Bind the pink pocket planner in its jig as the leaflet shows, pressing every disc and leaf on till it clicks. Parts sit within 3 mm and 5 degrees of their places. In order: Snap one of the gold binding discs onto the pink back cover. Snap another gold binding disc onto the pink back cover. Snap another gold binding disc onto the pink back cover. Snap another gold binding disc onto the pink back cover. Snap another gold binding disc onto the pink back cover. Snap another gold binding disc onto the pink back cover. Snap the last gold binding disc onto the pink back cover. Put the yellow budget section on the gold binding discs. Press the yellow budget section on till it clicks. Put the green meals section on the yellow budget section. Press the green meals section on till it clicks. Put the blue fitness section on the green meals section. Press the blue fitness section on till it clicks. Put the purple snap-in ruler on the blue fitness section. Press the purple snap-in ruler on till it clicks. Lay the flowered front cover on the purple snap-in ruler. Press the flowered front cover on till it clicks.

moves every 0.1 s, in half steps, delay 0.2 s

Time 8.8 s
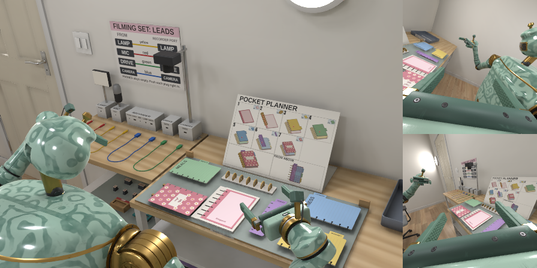C528 R526660464464507593592487536110e507709380 L402651529580511441446471421110e314690524

hold
B501500499
B504500496
R500500500 L500500500 B508500492
B512500488
B515500484
B518500480
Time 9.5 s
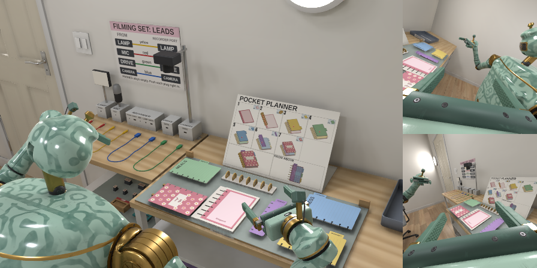C528 R529660464466507594593488534110e508709381 L405651532579511440444471422110e318690529

B521500477
B524500474
B526500473
B527500472
B528499470
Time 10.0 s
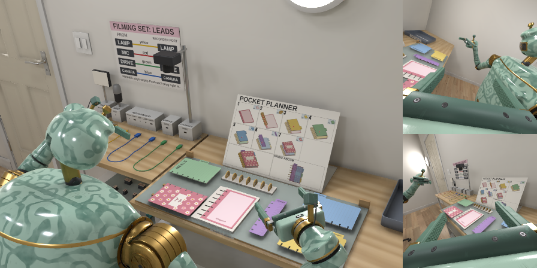C528 R538660462475507597596488526110e510709381 L422651541573511433438471427110e334690546

B528499470
B528500470
B527500471
B525500474
B523500476
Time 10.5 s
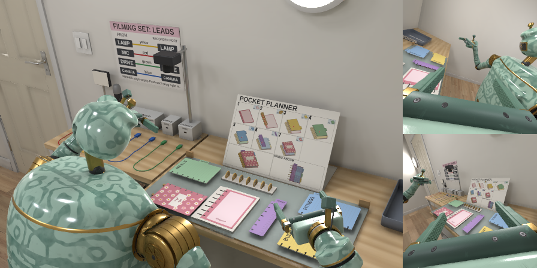C528 R549660459485507599598488516110e513709381 L441651549566511426431471434110e352690561

B521500478
R499498499 B518500481
B515500484
B511500489
B507500493
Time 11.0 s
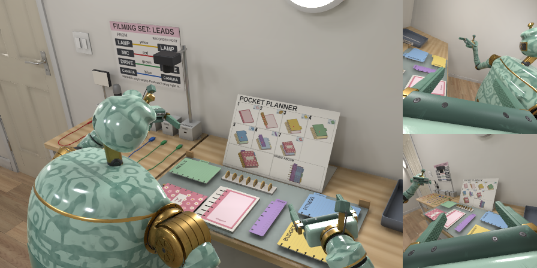C528 R558660456493507600599488508110e515709381 L458651555559511420425471440110e371690575

hold
hold
hold
L511512501499498511496
L524526503500496521491
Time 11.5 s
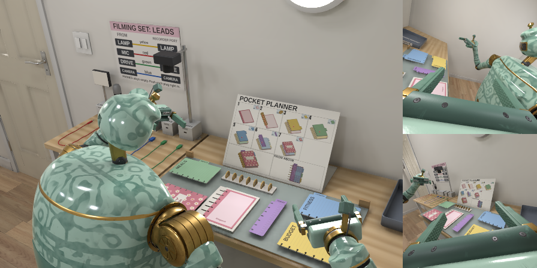C528 R560660455495507600599488506110e516709381 L461651556558511419424471442110e376690578

L532534503500494530500
L535538504496492535494
L535542504498490537500
L537542505499488535495
L535542504501488534500
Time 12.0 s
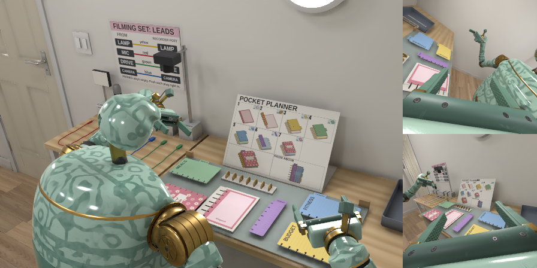C528 R560660455495507600599488506110e516709381 L469660557558524422437452439095e379687580

L534542502502488536494
L534542505504486534500
L532544506505486533495
L531544505505484533500
L532542506508484533494
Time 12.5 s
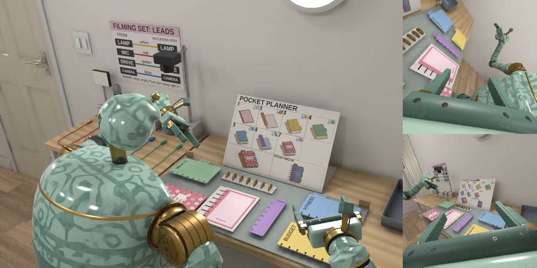C528 R560660455495507600599488506110e516709381 L479671558555543429463436432079e386684583

L531542507509482532500
L529542509511480530495
L526542511511480530500
L526542511511480528494
L526542511513478526500
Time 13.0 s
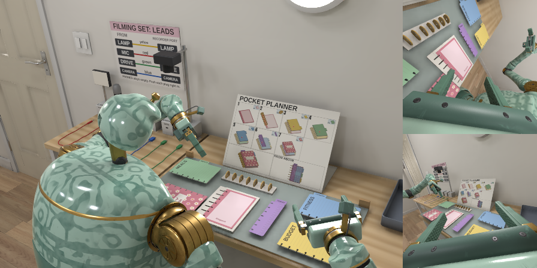C528 R560660455495507600599488506110e516709381 L487684561550564442495435424068e394680584

L525538513516476524495
L523538517518476524500
L523538517517476522494
L523536520520474520500
L523534523520474517495
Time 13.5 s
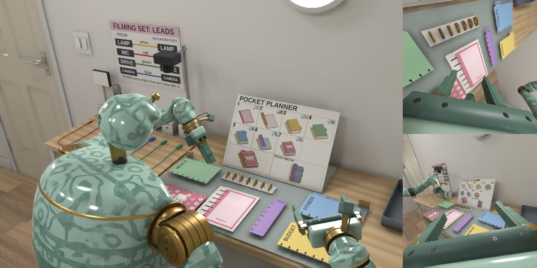C528 R560660455495507600599488506110e516709381 L495695565543582461527447419051e402676585

L521532524522474515500
L521530524523474514494
L520526525523474511500
L518526527525474507495
L518522529527474506500
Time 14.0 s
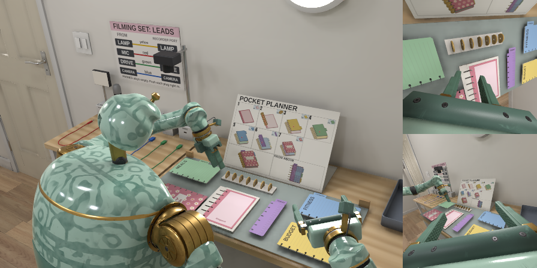C528 R560660455495507600599488506110e516709381 L501704571536593488554469422040e411673584

L519520531525474504494
L519518531527474503500
L518516532528474499495e526476496
L518512532529476496500e523464499
L517510531529478496500e526464496
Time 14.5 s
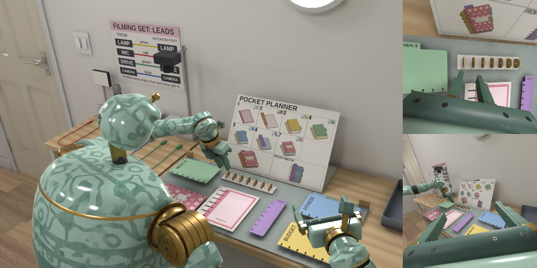C528 R560660455495507600599488506110e516709381 L507711581530593522575491435024e420669582

L511508525521482497500e523474493
L507504517514488498500e516484494
hold
L500498503503498500497
L500498500500500500497
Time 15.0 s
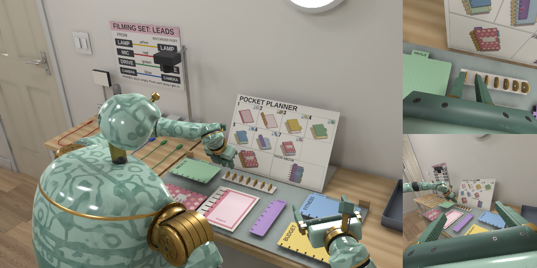C528 R560660455495507600599487506110e516709381 L510713587528587541584500445024e424663581

hold
hold
hold
L494518502501498499500e499502501
L490538506503496497500e494502502
L491544505e496502501
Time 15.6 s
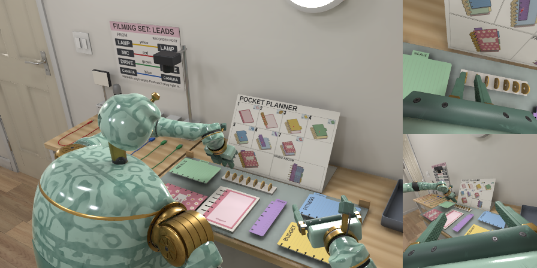C528 R560660455495507600599488506110e516709381 L510713587528587542584500445021e425663581

L496536501e501500499
L499522499e504498499
L499510499e503494500
hold
hold
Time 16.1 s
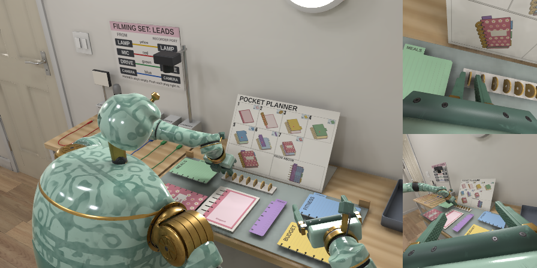C528 R560660455495507600599488506110e516709381 L509722588528586543585500447021e425663581

hold
L500498500500500500479
hold
hold
hold
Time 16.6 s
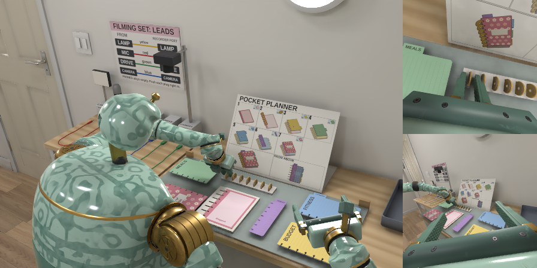C528 R560660455495507600599488506110e516709381 L509723588528586543585500447004e425662581

hold
hold
L499468499
L497440497500502500500
L492446485501514499500
L486466472503526497500
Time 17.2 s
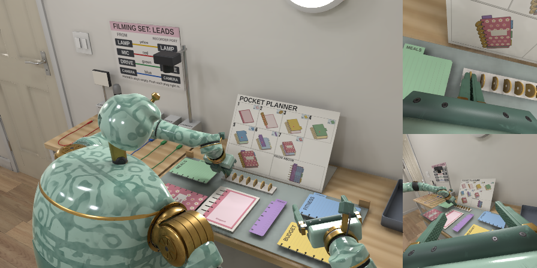C528 R560660455495507600599488506110e516709381 L509718588528586543584499446002e424659581

L482486465504532496500
L480498459504534496500
L480504456504536496500
L480504456503538495500
L478502458503538495500
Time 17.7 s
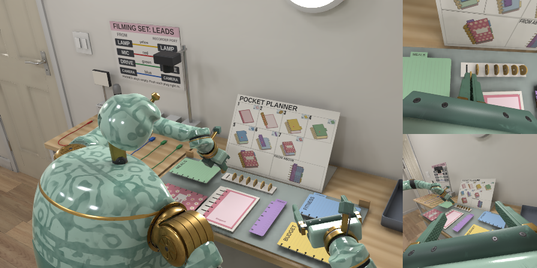C528 R560660455495507600599488506110e516709381 L505712580539583538570500429002e417657584

L478502458502536493500
L479504455502538493500
L479502455502538493500
L479502455502536493500
L479504455502536493500
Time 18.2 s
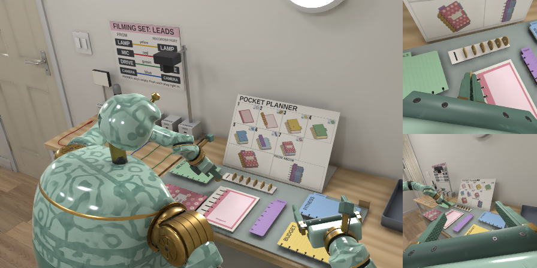C528 R560660455495507600599488506110e516709381 L500713568555580525541500409002e406660587

L479502455499538493500e463502503
L476502455499538493500
L474502453499538493500
L474504453499538493500
L476504455499536493500
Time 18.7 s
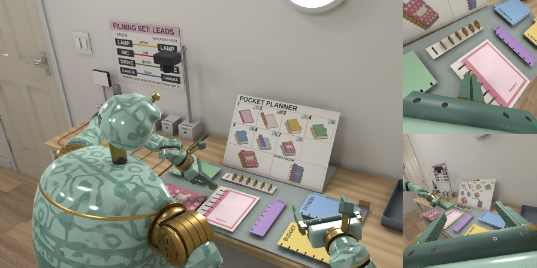C528 R560660455495507600599488506110e516709381 L494714556565575504507500400002e396662588

L476502455498536491500
L474502453496538493500
L473502452498538494500e484488500
L474502453498536494500e490484501
L474502456496536493500
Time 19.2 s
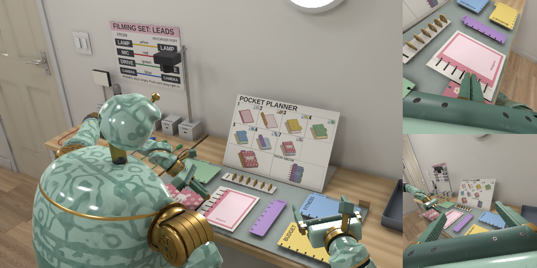C528 R560660455495507600599488506110e516709381 L487715543568571480472500404002e388663588

L479502465496528496500
L486502478497518497500
L492500488499510499500
hold
hold
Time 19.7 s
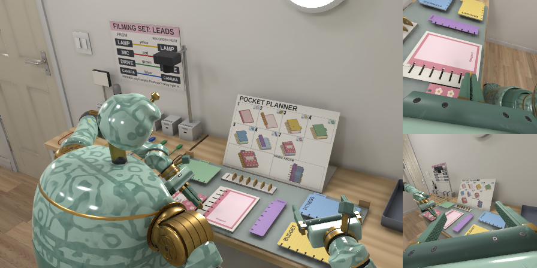C528 R560660455495507600599488506110e516709381 L481716533563567460446500416002e386660588

hold
L501514499500498500500
L502528496500496500500
L502524496
L502514496
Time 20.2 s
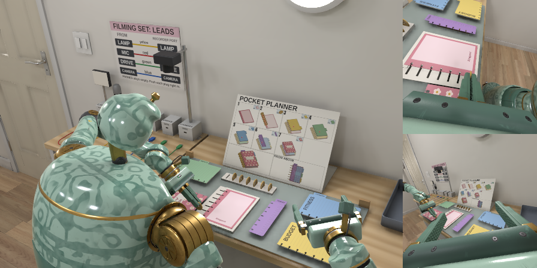C528 R560660455495507600599488506110e516709381 L481717533563567460446500416002e386661588

L503508497
L506506498
L506508498501500501500
L503508497
L500510497
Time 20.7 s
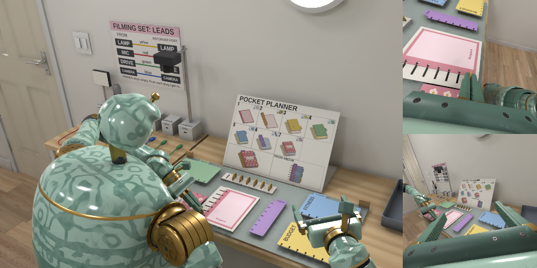C528 R560660455495507600599488506110e516709381 L482722532563567460447500415002e388664587

L499512499
L499510499
hold
hold
L500502500
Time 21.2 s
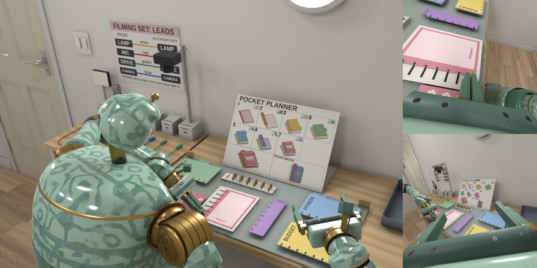C528 R559660455495507600599487506110e516709381 L483723531564566461446501416002e388666587

L500496500
L499494499
hold
hold
hold
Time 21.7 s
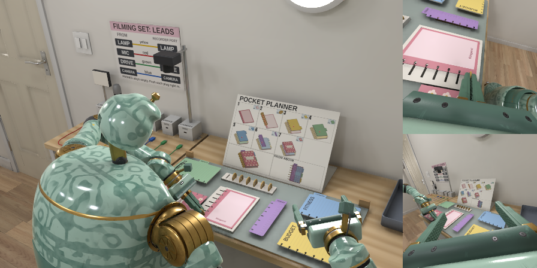C528 R560660455495507600599488506110e516709381 L483723531563567461447501415002e389665587

L499502499
L499506501499500499514
L499506501
L499504499
hold
L500494500
L500468500e503474503
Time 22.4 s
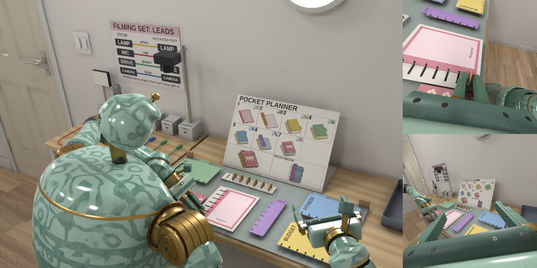C528 R560660455495507600599488506110e516709381 L483724532563567461447500415016e388666587

L501444504501498501500
L512448516503488503500
L521466530503476503506
L526486538502468506500
L529498541502464506500
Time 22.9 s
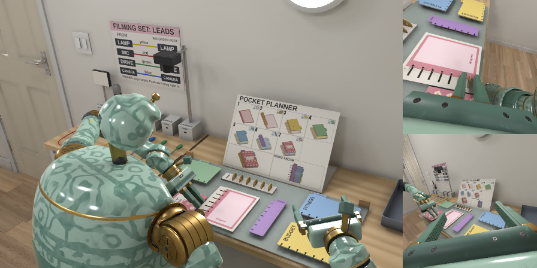C528 R560660455495507600599488506110e516709381 L484714534565568465452501412016e388660588

L530502543502462506500
L529502544504462507500
L529502544502464509500e534496499
L529502544501464507500e534494499
L527502543501462507500
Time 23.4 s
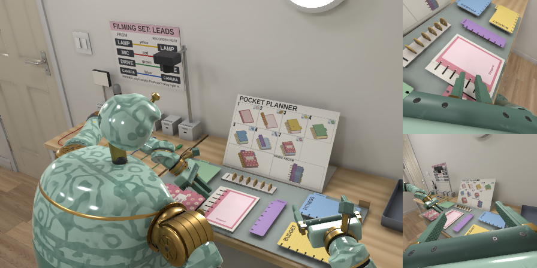C528 R560660455495507600599488506110e516709381 L491713544568572487481500402022e393662588

L526502544501462507500
L526502544501462507500
L527502543501464507500
L526500541500464506500
L524500543500462506500
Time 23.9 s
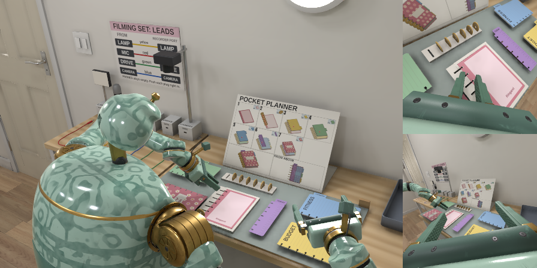C528 R560660455495507600599488506110e516709381 L499714557563577510516500401022e403662587

L524502543498464507500
L525502540498464507500
L525502540498462507500e543486488
L523502541497462505500
L522500540497464505500
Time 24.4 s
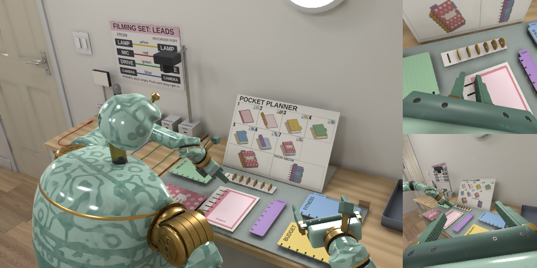C528 R560660455495507600599488506110e516709381 L506715568552581528548500412022e414661585

L522500540497464505500
L525500540497464505500
L522502537496466504500
L517500528497472503500
L509500516499482501500
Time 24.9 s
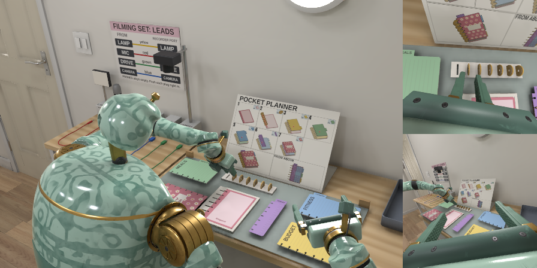C528 R560660455495507600599488506110e516709381 L512715579535585540575500434022e426659581

L504500507500492500500
L500500503500498500500
hold
hold
L500512500e500496500
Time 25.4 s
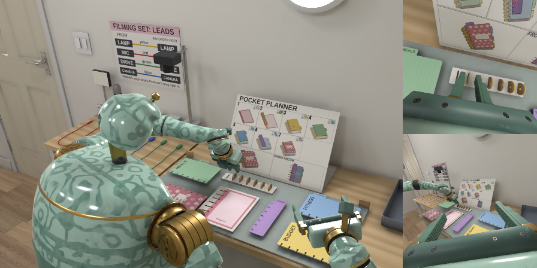C528 R560660455495507600599488506110e516709381 L515716584528586543585500447022e431659578

L501526499501500499500e506498498
L501530499e503506497
L499526499
L499516499
L499508499
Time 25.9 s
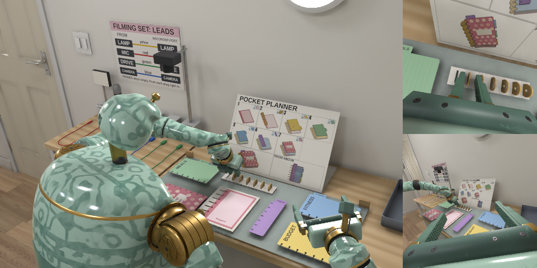C528 R560660455495507600599488506110e516709381 L515721584528585544585500447022e432659578

hold
hold
L500498500500500500478
hold
hold
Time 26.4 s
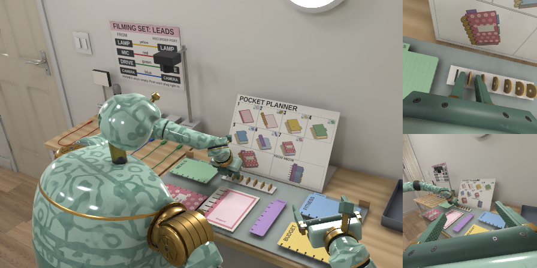C528 R560660455495507600599488506110e516709381 L515723584528585544584500446022e432661577

hold
hold
hold
L499468499
L497440497501502499500
L491444490501512499500
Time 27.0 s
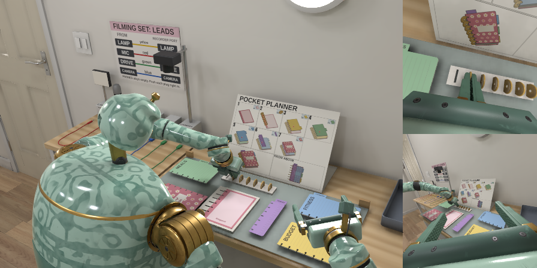C528 R560660455495507600599488506110e516709381 L515723584528585544584500446002e432661577

L483468478503524497500
L479488470504532496500
L478500466504536496500
L479506465503536495500
L477506465503538495500
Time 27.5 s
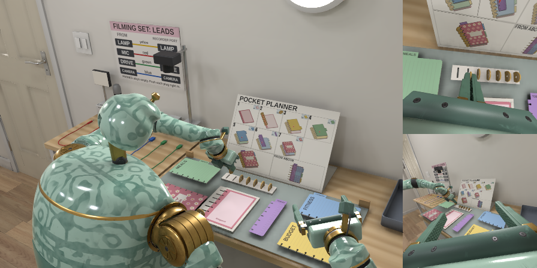C528 R560660455495507600599488506110e516709381 L512712579537583541575500434002e425655581

L477504465503538495500
L475504463503536495500
L477504462503536495500
L477504462502536493500
L475504463500536494500
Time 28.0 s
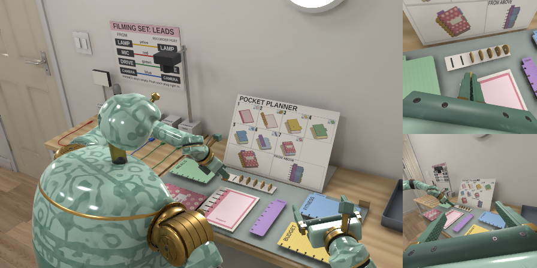C528 R560660455495507600599488506110e516709381 L506714570553580529548500412002e414657585

L474504462500538494500e458504507
L474504462502538493500e460502506
L475504460501536492500
L474504462499536493500
L474504462499538493500
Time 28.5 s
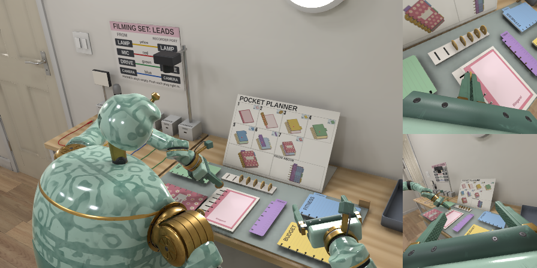C528 R560660455495507600599488506110e516709381 L500715559564576510514501401002e403659587

L474504462499538493500
L473504460498536494500
L473504460498536494500
L473504460496536493500e482486500
L471504461496536493500
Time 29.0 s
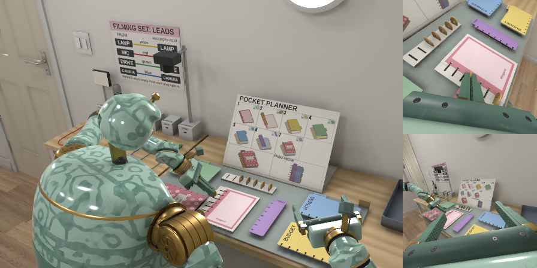C528 R560660455495507600599488506110e516709381 L493717549568572487480501402002e393661588

L472504463498536494500
L478502472497528497500
L486502481499518499500
L494500490499510499500
L496500496
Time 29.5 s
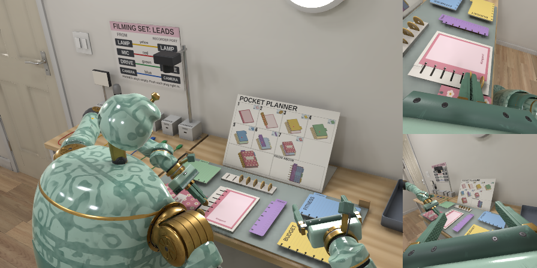C528 R560660455495507600599488506110e516709381 L486718539564568464450501413002e389657588

hold
hold
L500506500
L500512497
L500514497
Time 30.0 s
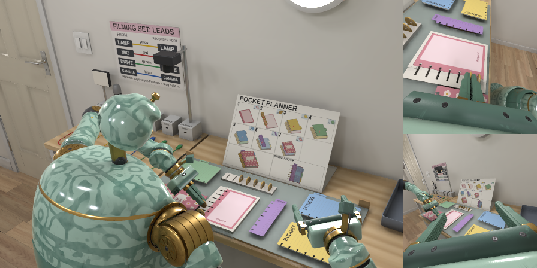C528 R560660455495507600599488506110e516709381 L485718538563567461446501416002e389656588

L501510499
L504506499
L506504498
L506506498
L503508497
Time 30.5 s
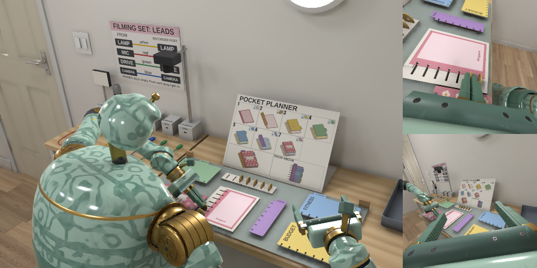C528 R560660455495507600599488506110e516709381 L486721537563567461446501416002e391658588

L500510497
L499512499
L499510499
hold
hold
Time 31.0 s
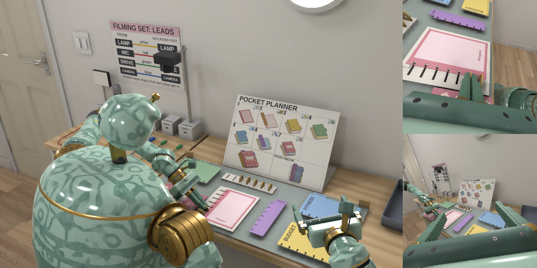C528 R560660455495507600599488506110e516709381 L486723537563567461446501416002e392660588

L499502501
L499496501
L500494500
hold
hold
